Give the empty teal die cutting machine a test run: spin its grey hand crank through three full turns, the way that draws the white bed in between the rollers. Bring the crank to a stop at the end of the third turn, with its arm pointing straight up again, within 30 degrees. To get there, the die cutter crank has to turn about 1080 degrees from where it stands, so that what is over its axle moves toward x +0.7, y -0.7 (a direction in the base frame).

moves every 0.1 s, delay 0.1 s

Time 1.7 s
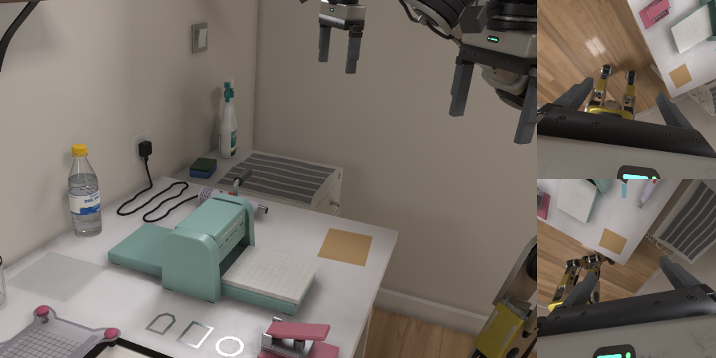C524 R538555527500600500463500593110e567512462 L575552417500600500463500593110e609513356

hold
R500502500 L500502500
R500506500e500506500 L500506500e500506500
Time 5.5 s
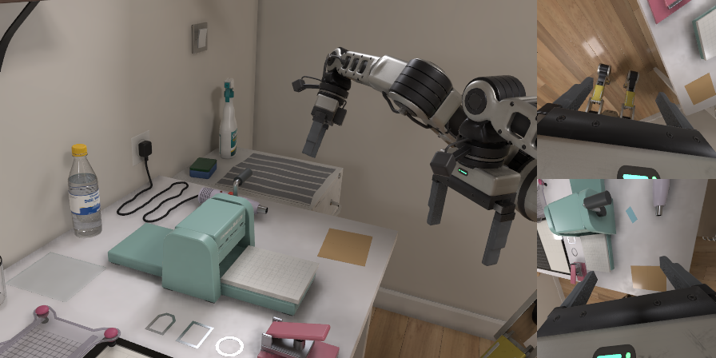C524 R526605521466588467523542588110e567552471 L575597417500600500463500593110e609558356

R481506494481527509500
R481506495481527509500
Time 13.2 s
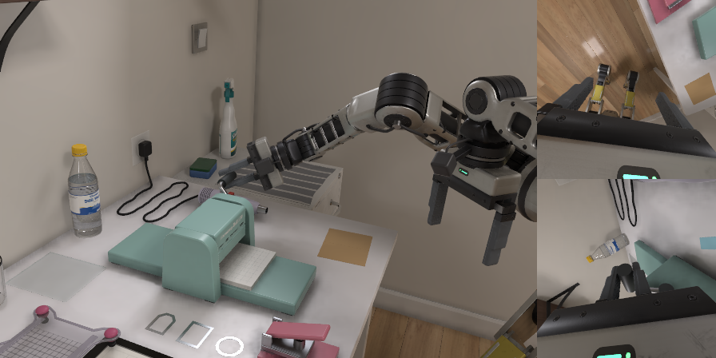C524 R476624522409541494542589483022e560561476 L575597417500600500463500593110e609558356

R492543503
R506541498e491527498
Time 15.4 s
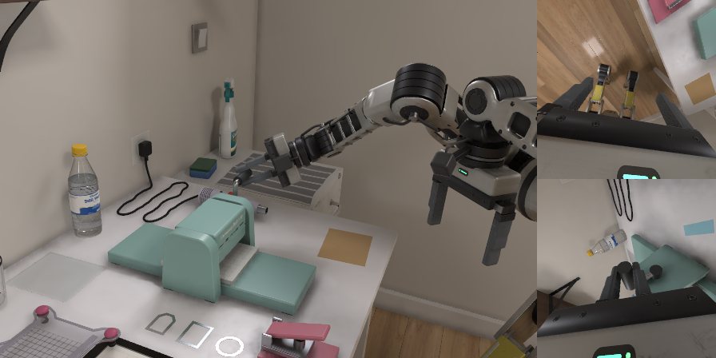C524 R488618517409542494542589483022e566554469 L575597417500600500463500593110e609558356

hold
hold
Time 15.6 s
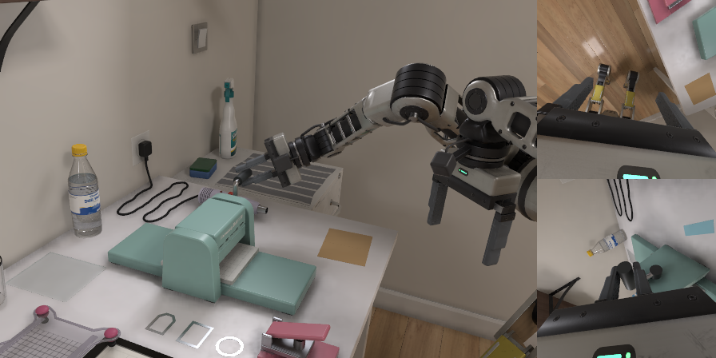C524 R488618517409542494542589483039e566554469 L575597417500600500463500593110e609558356

hold
R504498501500500500540
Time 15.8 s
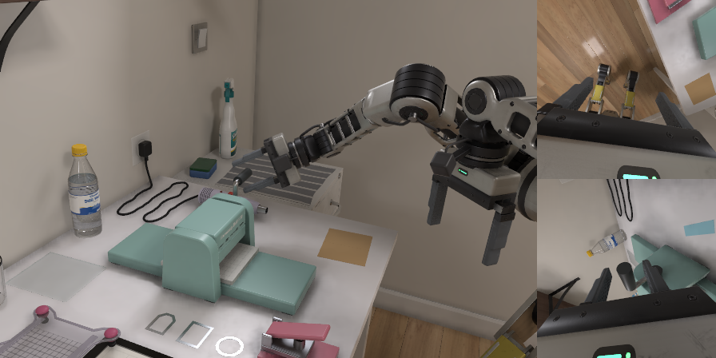C524 R487619517409542494542589483055e566554469 L575597417500600500463500593110e609558356

R510495501500500500540
R520489502500500501526
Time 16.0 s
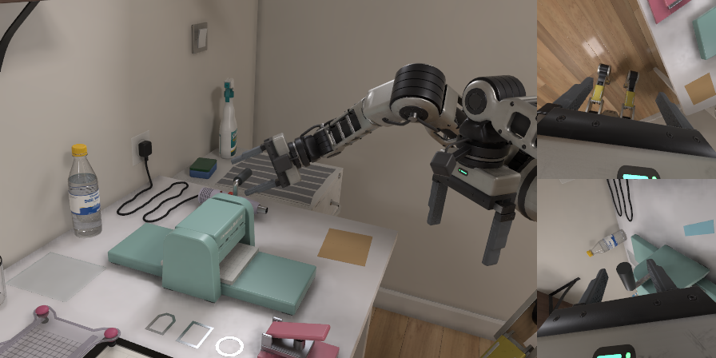C524 R488619517409542494542589483084e566553469 L575597417500600500463500593110e609558356

R532483503
R540477503500500500500
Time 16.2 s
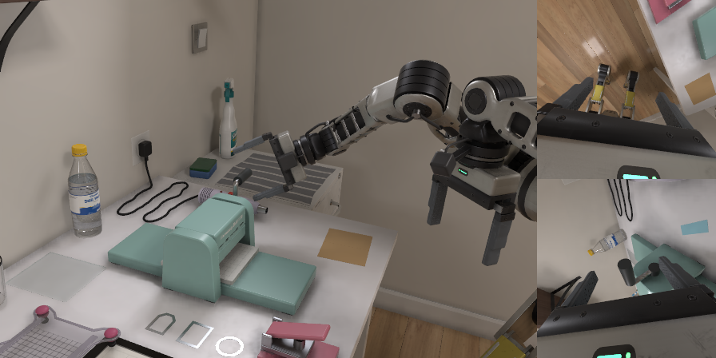C524 R492616518409541494542589483110e568551469 L575597417500600500463500593110e609558356

R542471503e534467503
R539470503e537466506
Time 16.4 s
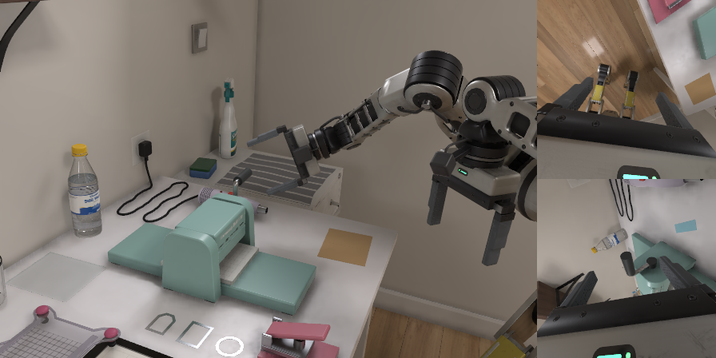C524 R500612518409541494541589483110e573546467 L575597417500600500463500593110e609558356

R533470503
R522477502
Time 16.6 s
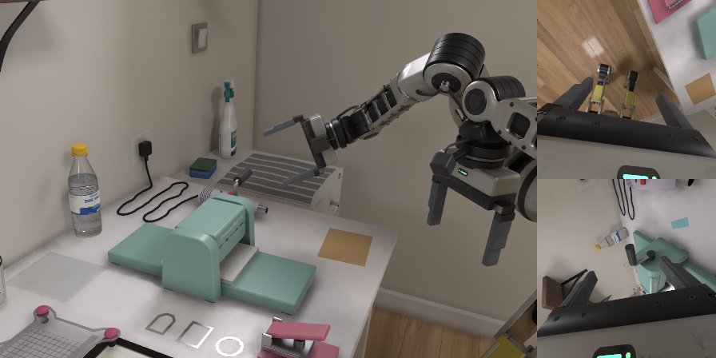C524 R509605518409541494541589483110e581539468 L575597417500600500463500593110e609558356

R510489501
hold
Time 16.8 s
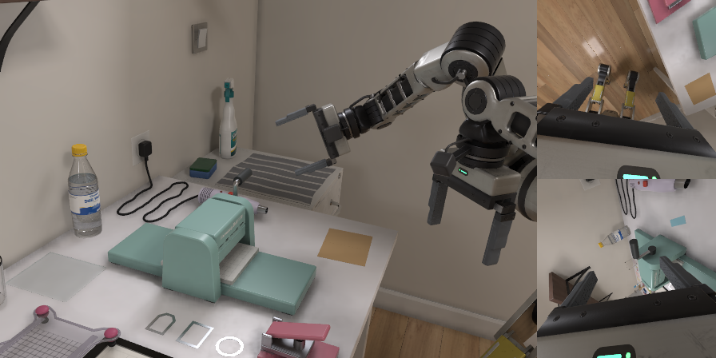C524 R514600519409541494542589483110e587535468 L575597417500600500463500593110e609558356

R499500501
hold
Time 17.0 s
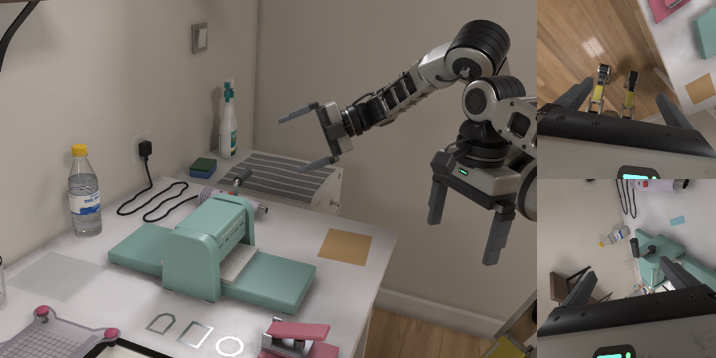C524 R515599519409541494542589483110e587535468 L575597417500600500463500593110e609558356

hold
hold
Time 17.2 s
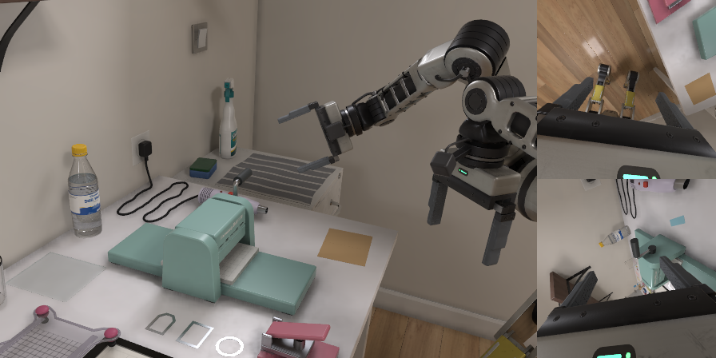C524 R515599519409541494542589483110e587535468 L575597417500600500463500593110e609558356

hold
hold
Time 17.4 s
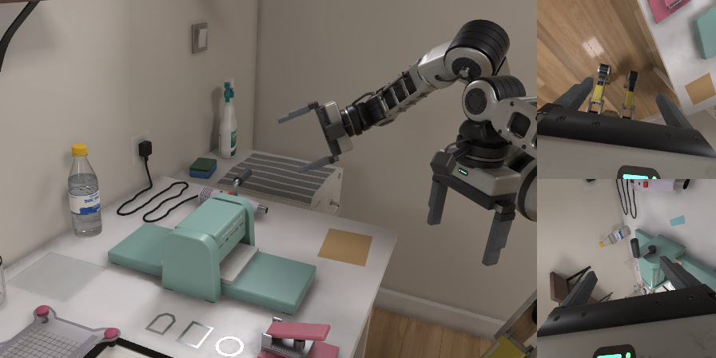C524 R515599519409541494542589483110e587535468 L575597417500600500463500593110e609558356

hold
hold
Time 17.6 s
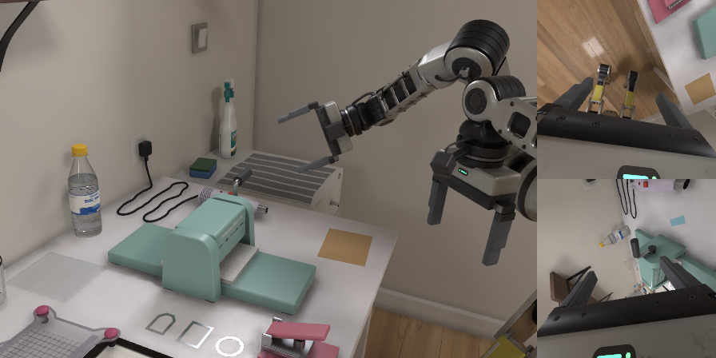C524 R515599519409541494542589483110e587535468 L575597417500600500463500593110e609558356

hold
hold
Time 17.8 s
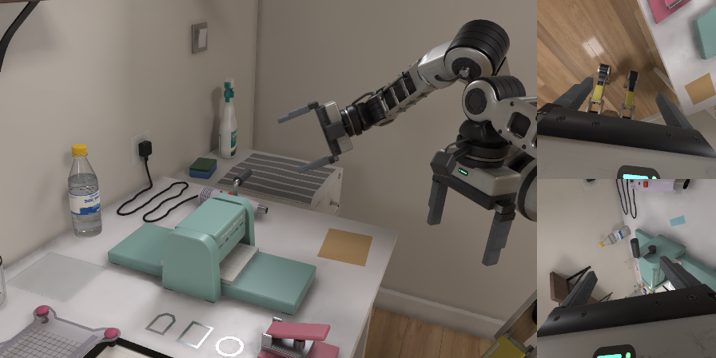C524 R515599519409541494542589483110e587535468 L575597417500600500463500593110e609558356

done
